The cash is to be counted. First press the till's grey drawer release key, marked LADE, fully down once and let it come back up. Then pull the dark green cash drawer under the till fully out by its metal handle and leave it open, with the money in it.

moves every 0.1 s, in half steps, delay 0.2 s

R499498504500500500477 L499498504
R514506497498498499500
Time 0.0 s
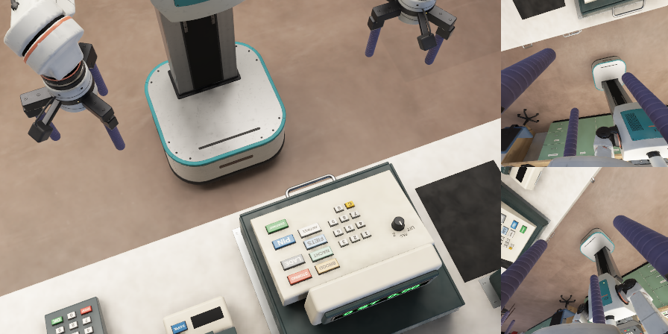C565 R420721373500600500406500465116e397695461 L562736425500600500406500465116e542693520

R535516486494492500464
R559528475488486498500
R576538469484484496488
R584542464484482498500 L501500503
R586544464484480498487
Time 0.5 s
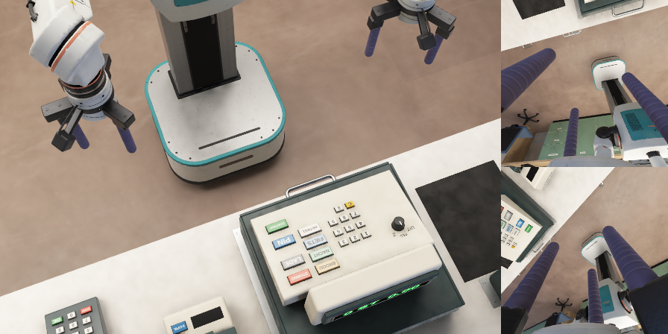C565 R432727368502600493410498457067e399696460 L562736425500600500406500465116e542693520

R588546465482480495500
R586546464482482495488
R584546465482482495500
R584548465482480495487
R586550466481480495500
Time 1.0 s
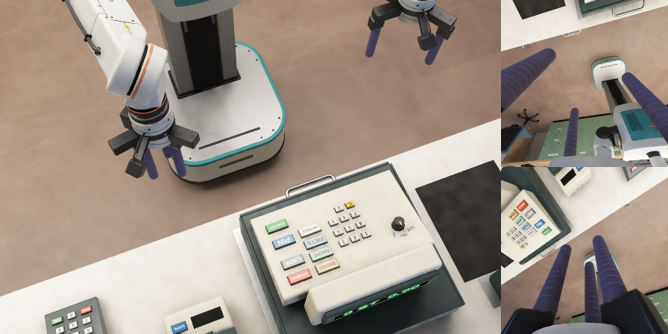C565 R456740357506598479419493442042e405700455 L562736425500600500406500465116e542693520

R584550465480480497488
R583552467482480495500
R581554467482480495490e535530475
R579556466482480495500
R579558468482480495491
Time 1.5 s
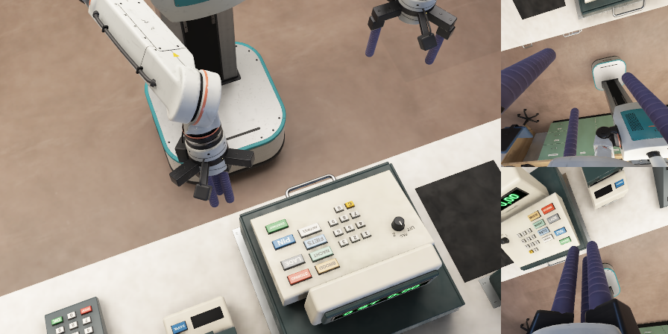C565 R479755348514593466430485430009e413706450 L562736425500600500406500465116e542693520

R574560468482482495500
R572564469480482497500
R570568469480480497500
R563572468482480495500
R554570471484482496500
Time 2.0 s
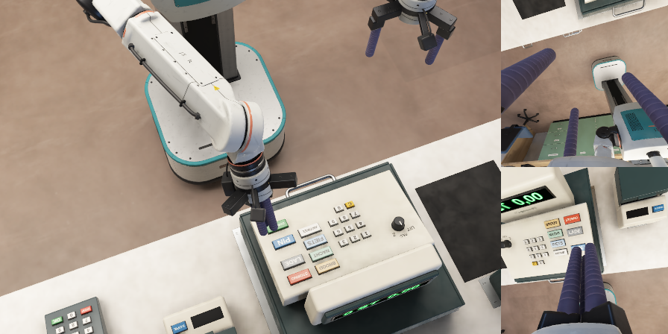C565 R500773339523586455443475422009e421716443 L562736425500600500406500465116e542693520

R542566475484484496500
R526554482489488496500
R513540488494494498500
R502524494
R500510500
